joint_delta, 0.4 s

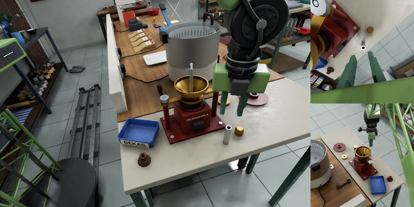R joints 9 60 88 0 33 98, 953 -144 131, -1 0 -100, 96 -29 -1, 32. Torso joints 875. Base. Camera 788 -480 461, -8 78 -62, 99 0 -13

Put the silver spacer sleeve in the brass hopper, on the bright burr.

R500529491501471433500 B500500500
